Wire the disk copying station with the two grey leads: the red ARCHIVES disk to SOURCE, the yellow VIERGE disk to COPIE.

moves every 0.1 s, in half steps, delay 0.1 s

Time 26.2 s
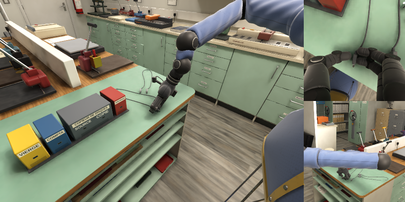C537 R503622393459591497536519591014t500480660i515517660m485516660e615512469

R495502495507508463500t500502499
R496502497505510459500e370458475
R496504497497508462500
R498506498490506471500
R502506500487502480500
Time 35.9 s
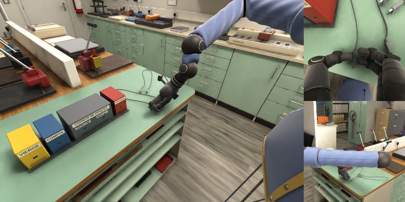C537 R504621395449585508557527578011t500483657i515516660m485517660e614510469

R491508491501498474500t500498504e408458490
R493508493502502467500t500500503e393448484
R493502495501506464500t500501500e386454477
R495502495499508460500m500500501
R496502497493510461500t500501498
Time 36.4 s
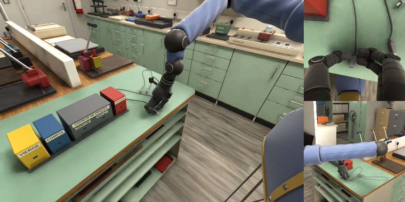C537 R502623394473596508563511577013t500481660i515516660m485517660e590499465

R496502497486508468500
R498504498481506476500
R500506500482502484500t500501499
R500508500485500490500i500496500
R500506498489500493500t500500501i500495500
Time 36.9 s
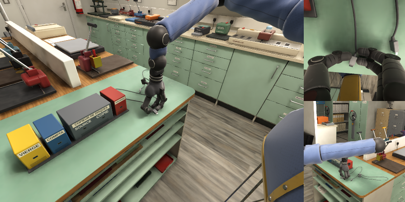C537 R502625394496600496568506573012t500482658i515516660m485516660e581497463

Rt500500501
Ri500496501
Ri500496501
hold
Ri500496501
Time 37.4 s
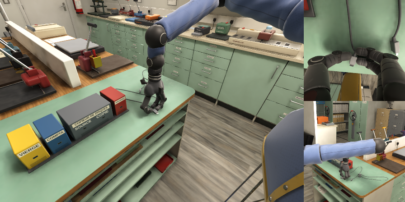C537 R502625394498600493569507572010t500481659i515511659m485516660e581498463

Ri500496501
hold
Rt500503499i500499500m500499500
Rt500508496i500497498m500495498
Rt500512493i500493496m500492496
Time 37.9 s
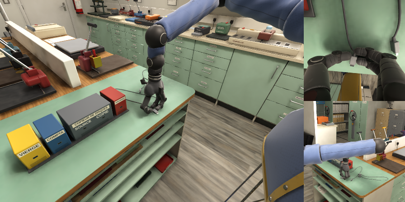C537 R502625394498600493569507572009t500481659i515509659m485516659e582498463

Rt500513493i500492496m500491496
R499504496
hold
R499500496e504498501
R499498496m500490496
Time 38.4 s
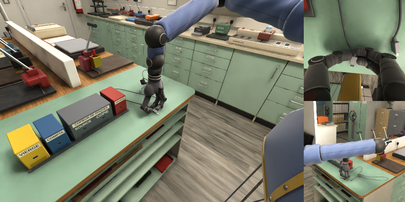C537 R502625394498600492569507572007t500483658i515508658m485516659e581498463

R499490496
R499482496502500502500
R501476496504500503500
R501472496505500505500
R501470496505500507500
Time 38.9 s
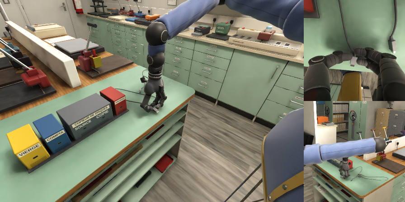C537 R502621394497600494569507572007t500483658i515508659m485517660e582495463

R501472496507500507500
R502480498
hold
hold
hold
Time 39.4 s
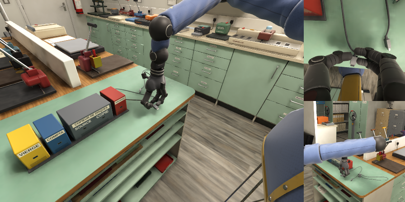C537 R502617394493600497568507573007t500483658i515508659m485517660e584493463

hold
hold
hold
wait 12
R495490491500516500500t500513492i500491495m500487494
R490484485500532500500t500515491i500489494m500486493e487490496
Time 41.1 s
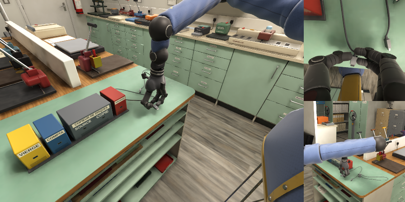C537 R502617394493600497568507573007t500483658i515508659m485517660e584493463

R485484482500548500500e477492493
R483486478500560498500t500516491e469498492
R481488478498566498500m500485493e468496490
R481492480498568498500
R483492482498568500500
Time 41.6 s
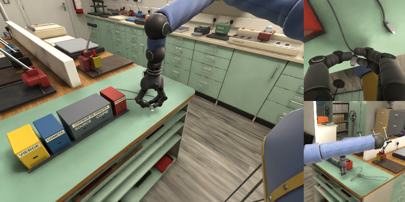C537 R498614389493600500594506533006t500484658i515508659m485517660e576491460

R483494482498568500500
R486494484498566500500e475500491
R484494484498566500500e472500490
R483494482498568500500e472502490
R484496484498568500500e474504489
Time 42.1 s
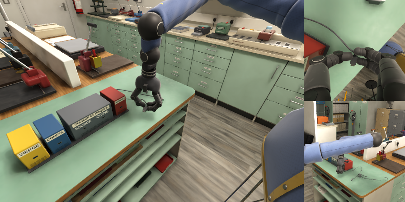C537 R493613385494600502595506471006t500484658i515508659m485517660e568490457

R486496484498568500500e474484485
R486496484498568500500e471472482
R484494484498568502500e474482483
R484496486498566502500
R482496486498566502500
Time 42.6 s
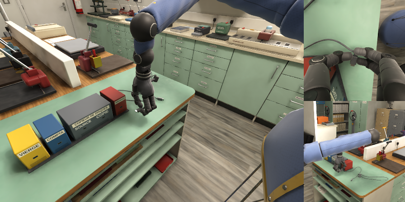C537 R489612382496600504558506419006t500484658i515508659m485517660e559486453

R482496486498566500500
R482498484498568502500e476508489
R480498485500568502500e474486485
R480496485500568502500e469470476
R478496485498566502500e473482479
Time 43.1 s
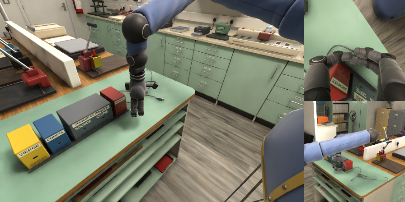C537 R484612378497600505498505400006t500484658i515508659m485517660e552486449

R476498489498562502500
R473500494500556502500
R472502500500538502500
R474502501500520500500
R486500502500508500500
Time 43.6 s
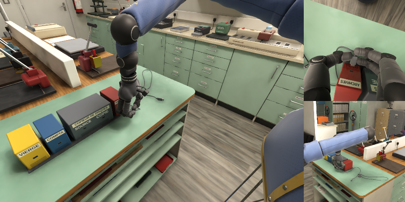C537 R477613377499600506448504415006t500484658i515508659m485517660e545485445

R496498499
hold
hold
hold
hold
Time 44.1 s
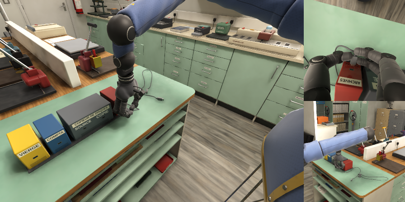C537 R475613377499600506445504417006t500484658i515508659m485517660e544486445

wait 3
R496498503
R489500506502500502500
R485500510
R483500510502502502500
R487500508
R494502503
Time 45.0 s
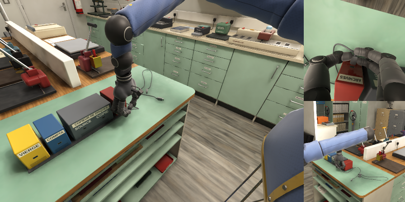C537 R472614379498600507445505417006t500484658i515508659m485517660e543486444

R498502500
R498502500
R496500503
R494498503e497494496
R495496505e497496496
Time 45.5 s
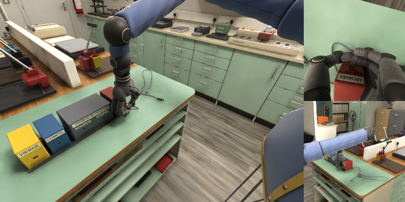C537 R470615381498600507444505417006t500484658i515508659m485517660e543487444

R493496505
hold
R494496503
hold
hold
R493496505
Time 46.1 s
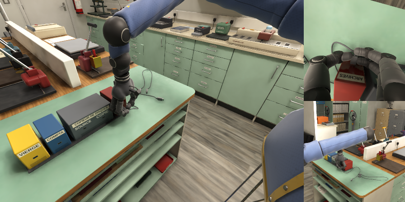C537 R470615381498600507445505417006t500484659i515508659m485517660e543486444

R491498507
R491498507
R493498505
hold
hold
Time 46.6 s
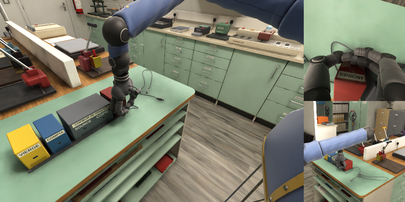C537 R469615382498600507445505417006t500484659i515508659m485517660e543486444

R496498501
R500498498
R501498496
R503498496
hold
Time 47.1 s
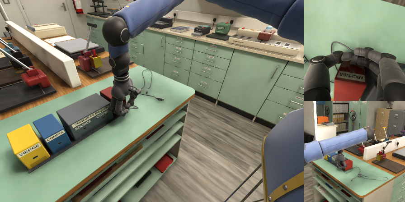C537 R469615382498600507444505417006t500484659i515508659m485517660e543486444

hold
R501498496t500514491i500491495m500486493
R500498498t500506496i500500498m500494496
Rt500496499i500510501m500502499
R502496498t500493500i500513501m500505500
R503488496t500492500i500513501m500506500
R505478493i500508501
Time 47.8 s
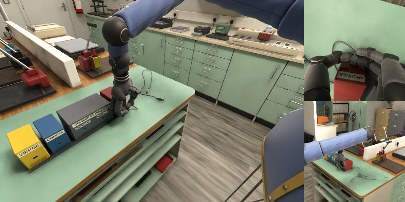C537 R469615382498600507444505417014t500481658i515516659m485519660e543486444

R509466491t500498500i500503500m500502500
R511462488e505460491
R507474491i500499500m500499500
hold
R502498498
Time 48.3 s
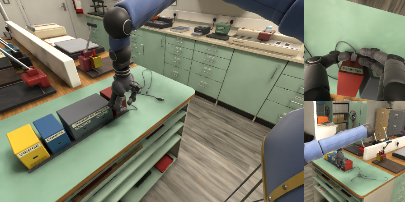C537 R471608380498600507444505417025t500476658i515523660m485523660e544479443

hold
R504498497500498500500t500504500i500496500m500496500
R516498498502486498500t500505500i500495500m500495500
R529498502501470494500i500495500
R534498512501454492500t500499500i500499500m500500501
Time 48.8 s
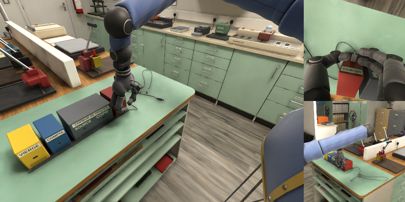C537 R472608380498600507448505415018t500479658i515520660m485519660e545479443

R537498519501442490500t500502499i500498499m500498499e521490509
R535500520502436488500t500501500i500499500m500499500e515486504
R531500518504434487500t500502499i500498499m500497499e508486501
R527500519505434489500t500504498i500495498m500495498e503486496
R525498519507434489500t500501500i500499500m500499500
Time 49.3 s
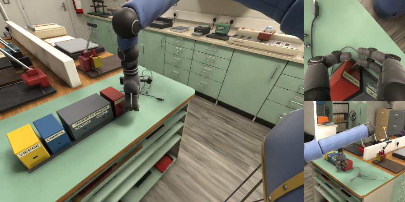C537 R481609386503600509500509400013t500481658i515517660m485517660e549476445

R526500517509436489500t500503499i500498499m500498499
R524498517509436491500t500499502i500502501m500503501
R522498517511436492500i500502501m500502501e504486497
R524500515511434494500e506484497
R524500515512434496500e510488501
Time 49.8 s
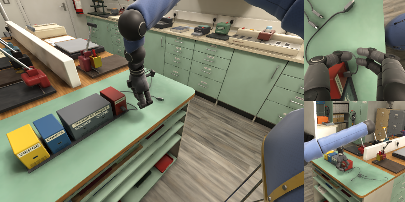C537 R488609392503598518558513420010t500483658i515515659m485516659e550471444

R524498517512436496500e519492508
R524500517514436498500e526496513
R522500517512436500500e537502519
R525500519512436500500e548506528
R525500519512436502500e561512534
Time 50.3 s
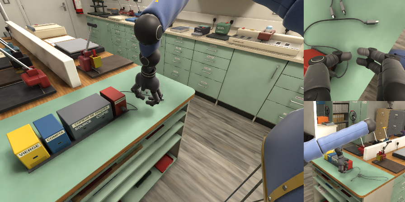C537 R494610397491596528594517471012t500482658i515516660m485516660e556468446

R525500519513436504500e578520542
R525500521511436507500e602532551
R523500521509440507500
R523502521507444507500
R523502519507446507500e639548546
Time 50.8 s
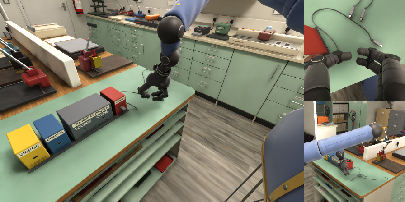C537 R499610403471592526593521530012t500482658i515516660m485516660e577473457

R521500519505450509500e648546537
R519498518503452510500e656560532
R519500520503452508500e663570527
R519502522503454508500
R519502524501454508500
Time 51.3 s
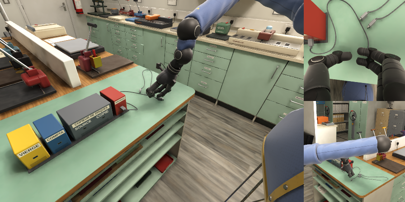C537 R504611409455589512567524570012t500482659i515516660m485516660e614486466

R520502528499452510500
R521506534499454510500
R519510538499470506500e601568486
R511510537498486502500e563552490
R505506522
